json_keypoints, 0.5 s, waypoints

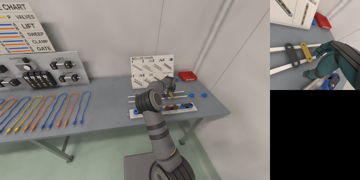R 562 -218 84, 0 1 -100, 56 -83 -1, 51, tips 13 7 105, 18 72 105, 3 71 105. Base. Head -8 43. Camera 22 148 669, 72 -10 -68, -14 -99 0
{"arm": {"points": [561.0, -219.5, 203.7, 541.7, -188.1, 84.0, 581.4, -247.5, 83.4], "thumb": [12.6, 7.3, 104.8], "index": [18.1, 71.7, 105.2], "middle": [2.9, 71.1, 105.1]}, "base": [0.0, 0.0, 0.000], "head": [-0.138, 0.752]}

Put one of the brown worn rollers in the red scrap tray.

{"arm": {"points": [477.9, -234.2, 198.6, 442.2, -228.6, 78.7, 513.3, -239.1, 78.6], "thumb": [12.7, 7.1, 104.8], "index": [18.1, 71.9, 105.2], "middle": [3.0, 71.3, 105.2]}}
